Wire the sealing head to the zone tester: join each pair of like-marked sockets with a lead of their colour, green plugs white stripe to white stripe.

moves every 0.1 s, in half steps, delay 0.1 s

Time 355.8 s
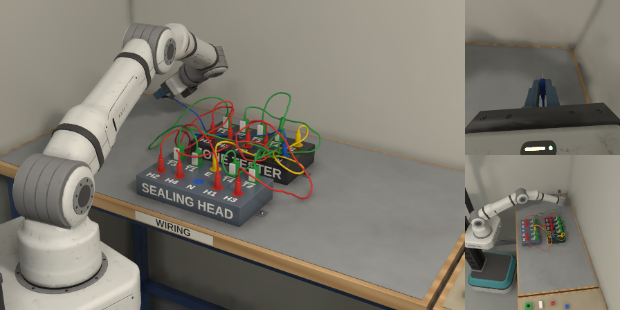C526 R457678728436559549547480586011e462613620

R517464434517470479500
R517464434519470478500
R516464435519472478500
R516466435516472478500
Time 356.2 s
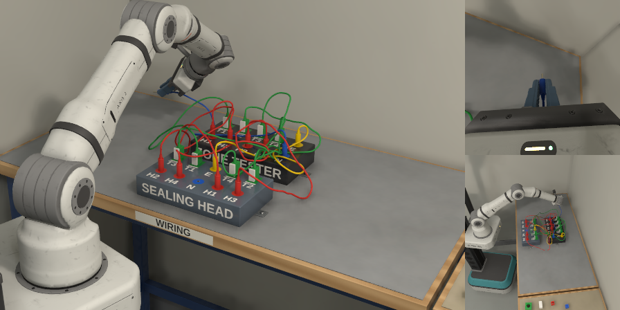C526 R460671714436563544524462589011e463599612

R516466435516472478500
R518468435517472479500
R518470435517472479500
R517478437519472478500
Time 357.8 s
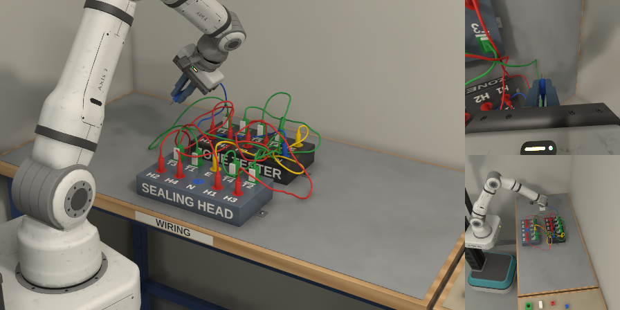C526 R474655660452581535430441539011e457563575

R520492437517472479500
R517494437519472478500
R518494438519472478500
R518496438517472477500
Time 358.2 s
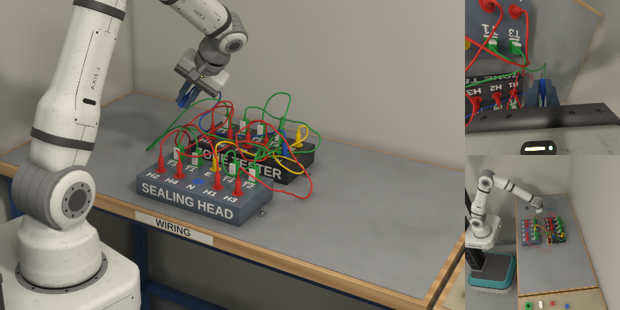C526 R478653647458583537415450516011e454558565

R518496438516472478500
R518496438517472479500
R518498438519472478500
R518498438519472478500
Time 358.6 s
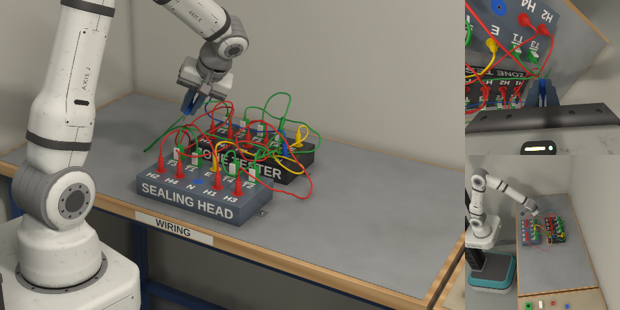C526 R482653633464585539407463492011e450554555

R516498439519472478500
R518498438517472479500
R518498438517472479500
R516500439517472479500
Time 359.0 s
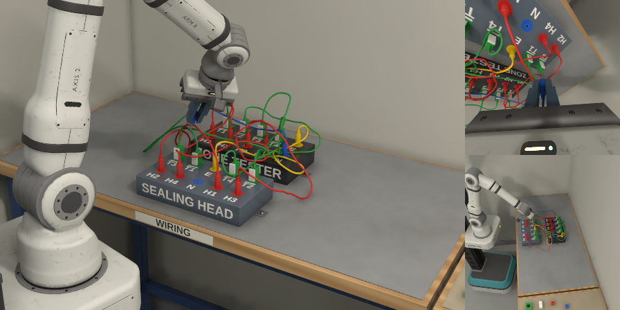C526 R486653620469584543407481470011e445551547

R514508443517474479500
R513528455514480482500
R508552468509486488500
R505578484505492494500
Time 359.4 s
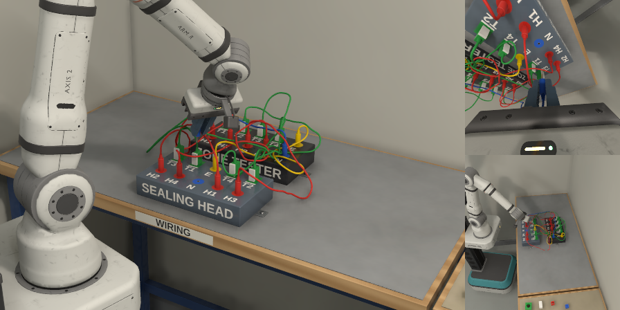C526 R488656609473584548412498453011e443550542

R502590493
R499576498
R500550500
R500522500
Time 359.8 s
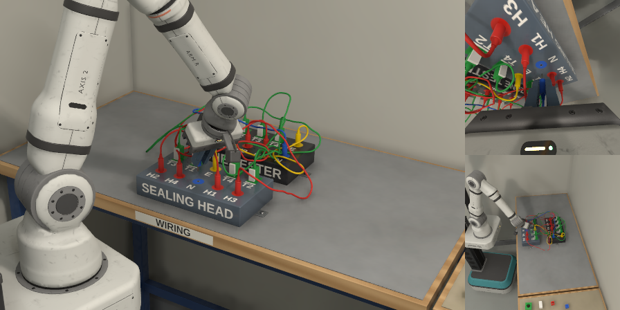C526 R489673608473583548413500451011e453553548

R500506500
hold
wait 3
R500506500
R501512502
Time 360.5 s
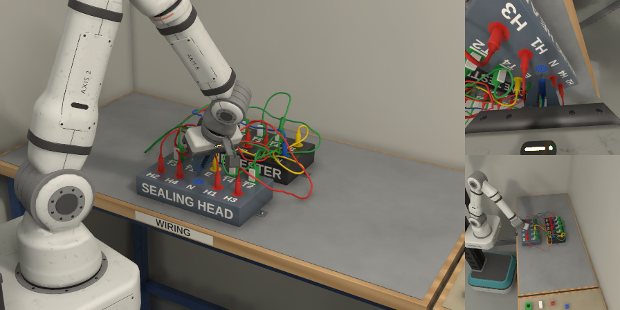C526 R489674608473583548413500451011e455554549

R501514502
R500510500
R499508498
R500510500
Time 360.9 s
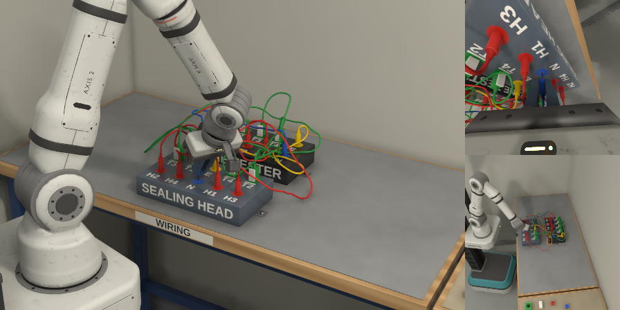C526 R489677608473583548413500451011e457555550

R500510500
R500508500
hold
hold
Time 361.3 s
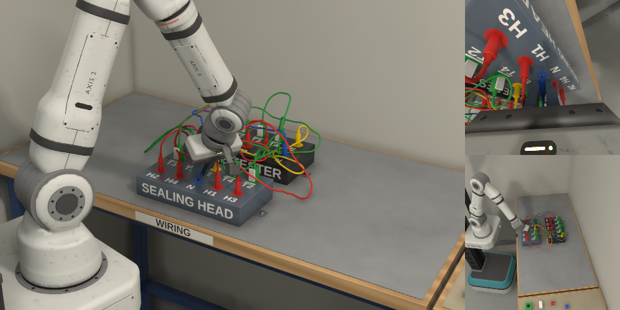C526 R489679608473583548413500451011e458555551

hold
R500514500
R500526500
R498530501
R497526502
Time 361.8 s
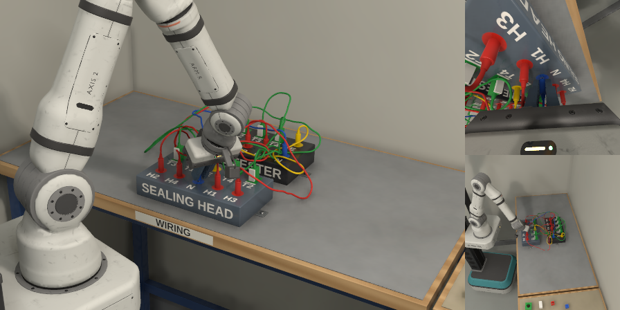C526 R489681608473583549413500451011e460556552

hold
hold
R498508501
R500498500
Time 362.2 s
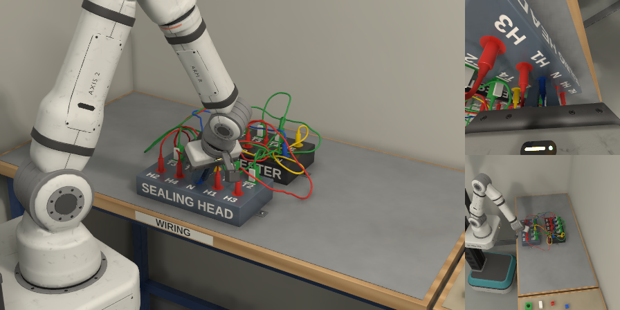C526 R489682608473582550413501451011e461556553

R500496500
hold
hold
R500500500
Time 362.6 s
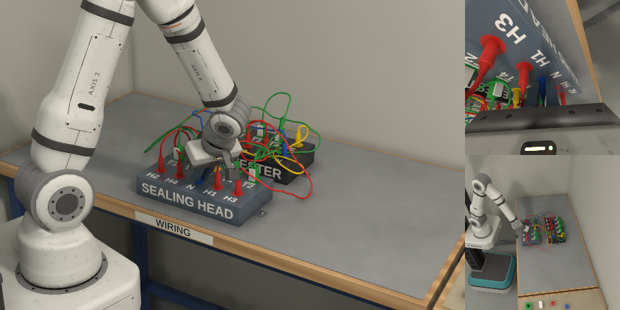C526 R489682608473583548413500451011e460556553

R500506500500500500515
hold
hold
hold
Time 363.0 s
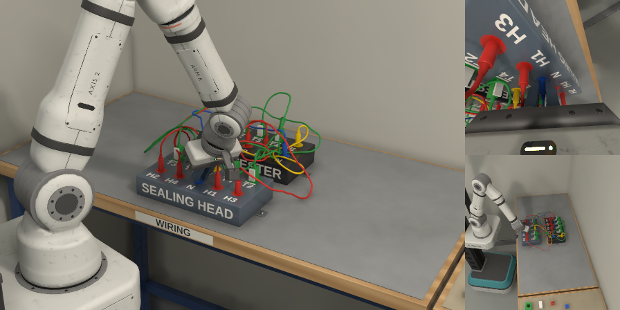C526 R489682608473583548413500451015e461556553

hold
hold
hold
hold
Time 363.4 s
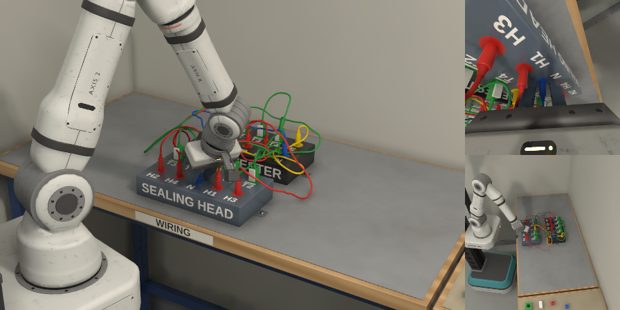C526 R489682608473583548413500451026e461556553

R505484494
R509466485
R516442478
R519426473
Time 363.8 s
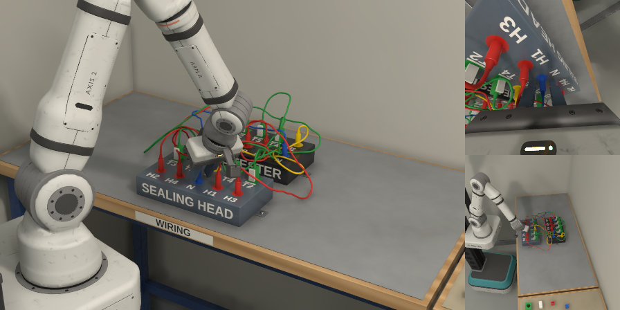C526 R489678607473583548413500451026e459555551

R519416478500498500500
R515416491500496500534
R521426514499488498500
R527442535497478500500
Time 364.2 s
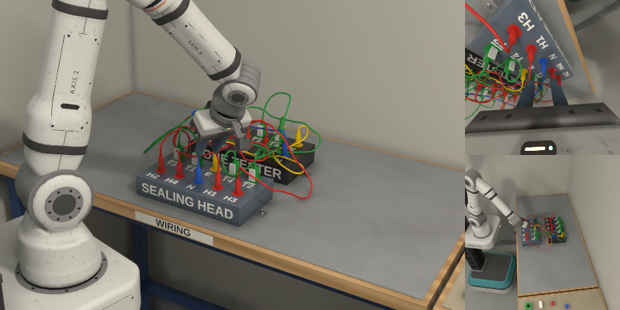C526 R493661603472584548414500449034e448551543

R537460552497470500500
R542472561496466498500
R544476564498464497500
R544476564499464498500
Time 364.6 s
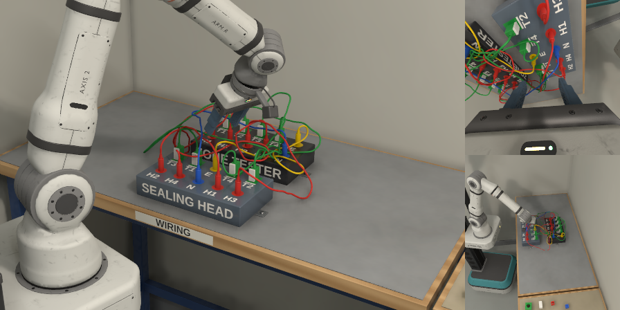C526 R501652614464585538427500432060e454554548

R545478561499464498500
R540480555498468497500
R529484541499478498500
R517490525502488499500
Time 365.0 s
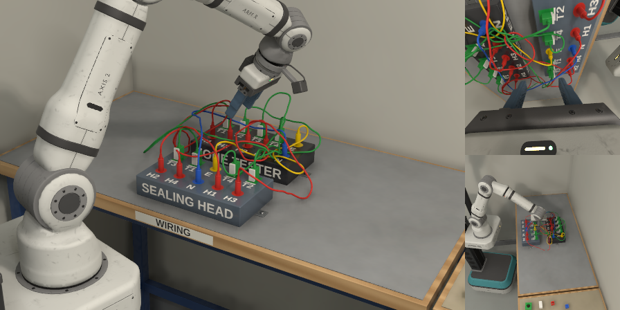C526 R510648626458587526446499416060e465560559

R509494511502494499500
hold
R500500500
hold
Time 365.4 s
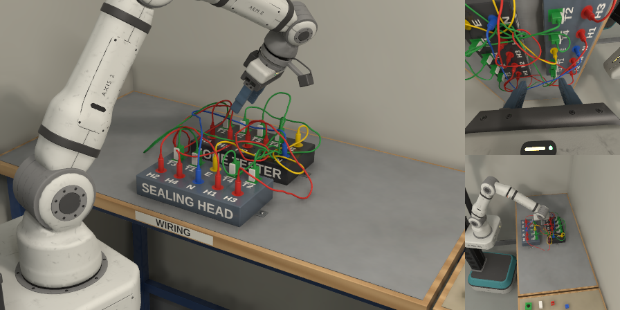C526 R512647628457587525449500414060e468562562

R500500500500502500460
R501498504500500500460
R502496509500500500460
R504498515501506492461
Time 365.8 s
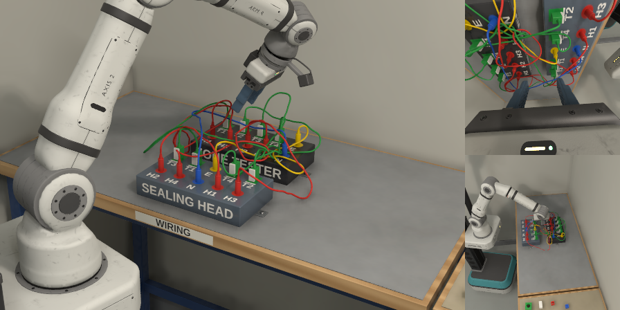C526 R512647629457587525449500414048e468562562

R505502516503512485500
R503502518504514482500
R507504520503514480500
R512508531500518474500
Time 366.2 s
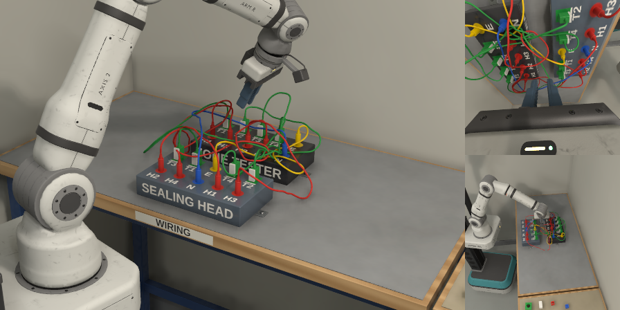C526 R513647633468590530443507418014e465561562

R512512541500522470500
R513512550496526468500
R515516552492526470500
R516516556491526472500
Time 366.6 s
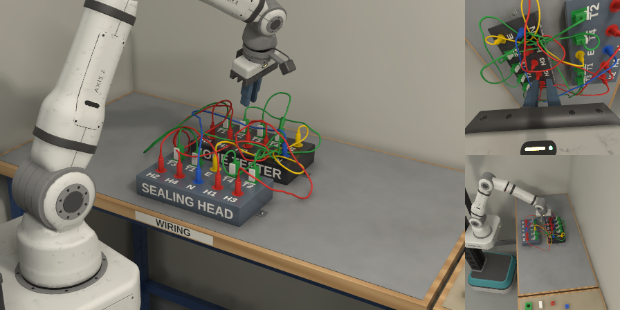C526 R516649641493595531433518428014e460559563

R513514553490524475500
R512510541493520480500
R508506527495520491500
R504504512502550506500
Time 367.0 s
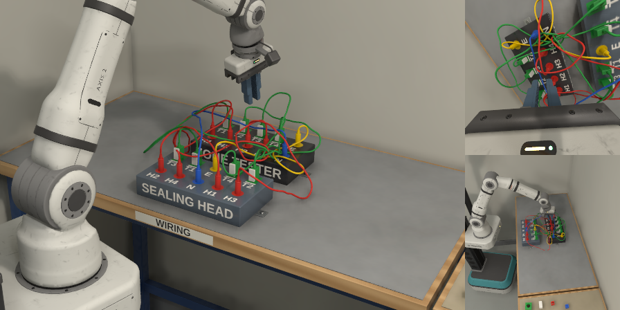C526 R519652651512596525425525439014e458561569

R501500504511586517500
R500500500514604525500
R499500498515608526500
R500500500515608526500
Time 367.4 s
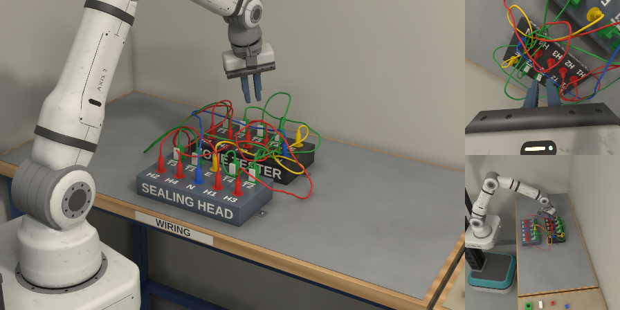C526 R519652652514596524401516494014e458561571

R499498498515608526500
R499498498515610526500
R500500500515610526500
R500500500515608526500
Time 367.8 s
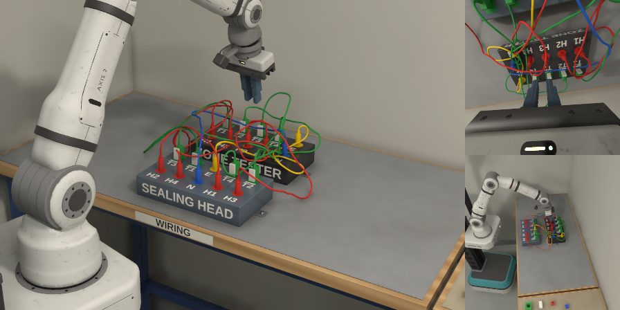C526 R519652652514596524426494567014e458561571

R500500500515608526500
R500500500515608526500
R501500502514602525500
R502502509507568512500
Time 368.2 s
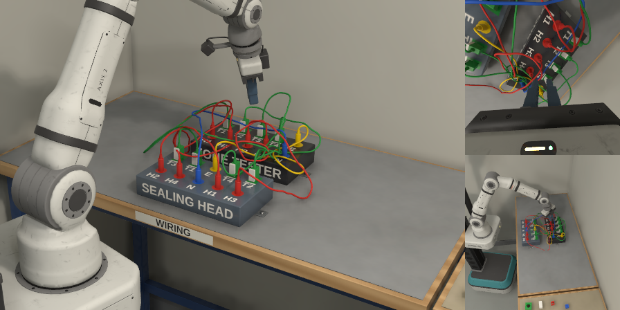C526 R519652652514596524496477597014e458561571

R505504516502532499500
R506508531493518488500
R511512540490520480500
R511512547486524475500
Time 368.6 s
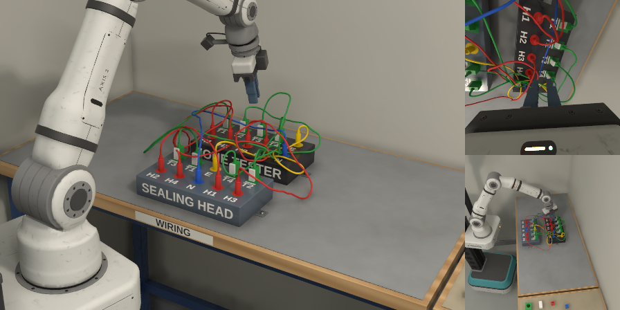C526 R520653657522596518522477595014e458563574

R513512546483524475500
R512508541479524476500
R510508535477524477500
R508508530475524481500
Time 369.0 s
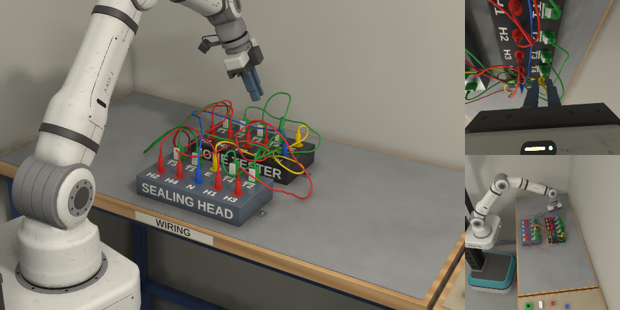C526 R523656666540592500535484592014e458571587

R507508525475522484500
R507514522473522488500
R503522518475518491500
R501526512485512494500
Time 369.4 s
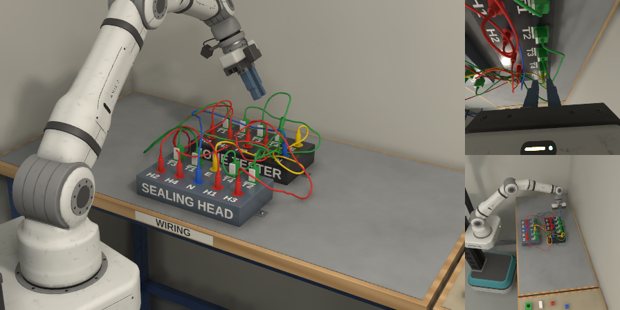C526 R524658671547585476549497587014e459584602

R501522504
R500512500
hold
hold
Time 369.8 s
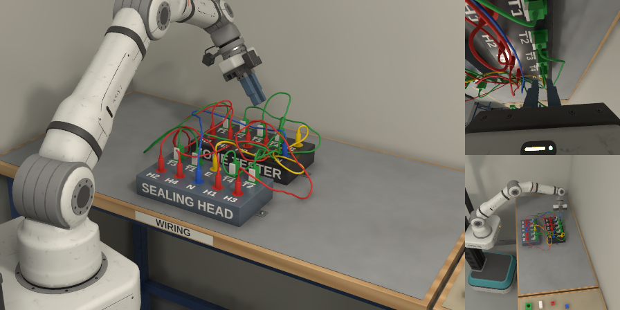C526 R524662673548583471552500585014e460591607

hold
R499512498
R499526498498498501500
R500534500
R501534502
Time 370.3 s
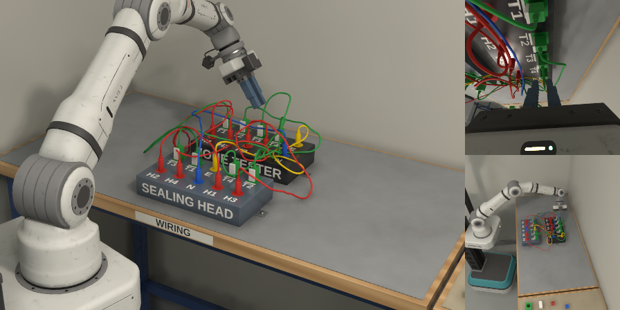C526 R524665672548583471552500586014e461591608

R506532495
R513530490
R514524489
R511520494
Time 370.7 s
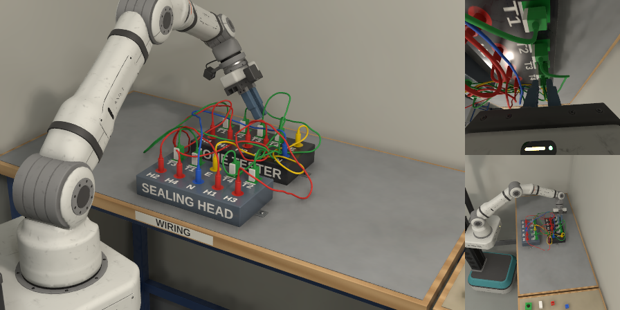C526 R526672672548583471551501586014e462593609

R505518496
R502516499
R502518499
R502522499
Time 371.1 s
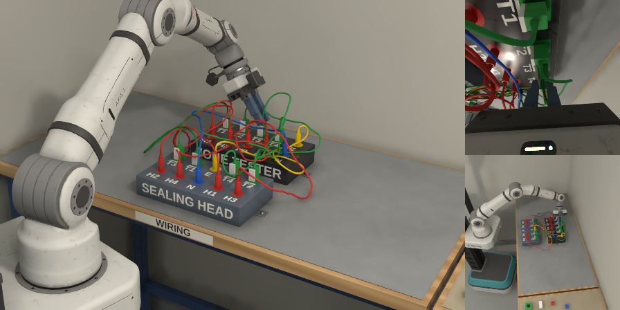C526 R527674671548583471551500586014e463594609

hold
hold
R503512500
R503506500
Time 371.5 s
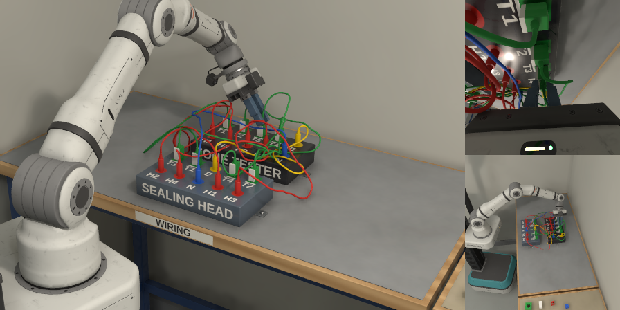C526 R527675671548583471551500586014e463594609

R503504500
hold
hold
R497492502
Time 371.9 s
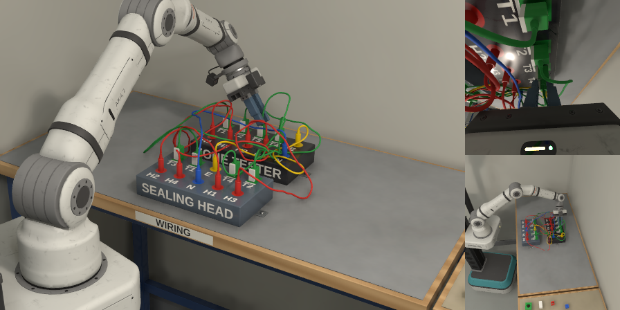C526 R527675671548583471551501586014e463594609

R494480505
R488472507
R483468508
R489454506
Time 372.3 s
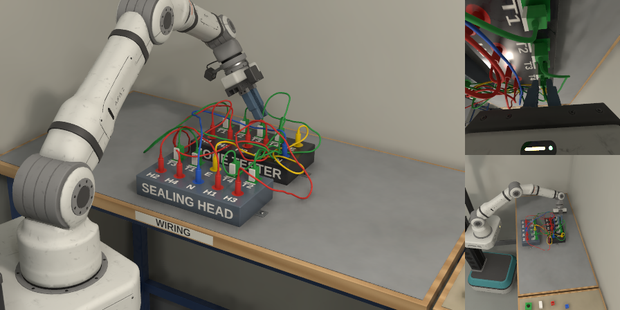C526 R525671672548583471551501586014e462593609

R495438504500500500516
R500414500
R500398500500500500540
R500388500500500500535
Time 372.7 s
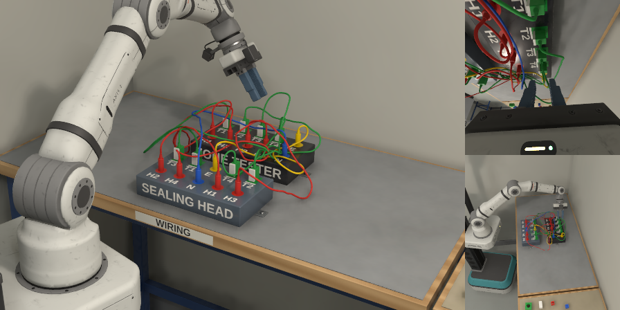C526 R524656673548583471551501586029e460590607

R500394500
R501432502
R500476500
hold
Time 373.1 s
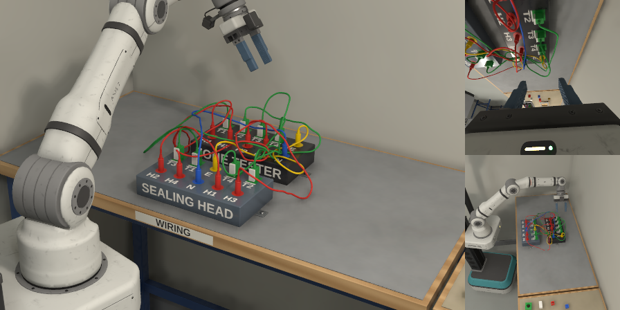C526 R524638673548583471551500586060e459587605

hold
hold
hold
hold
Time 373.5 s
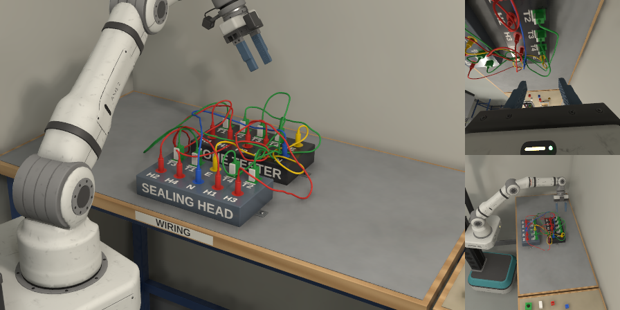C526 R524638673548583471551501586060e459587605

hold
hold
hold
hold
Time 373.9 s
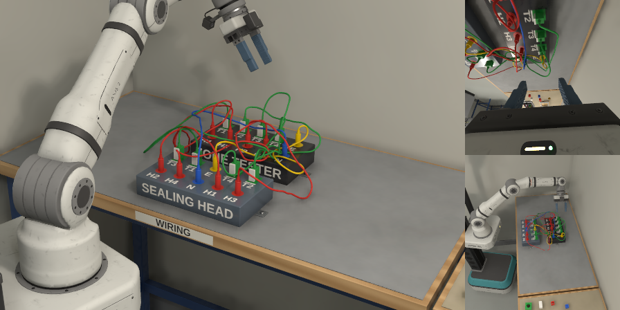C526 R524639673548583471551501586060e459587605

done
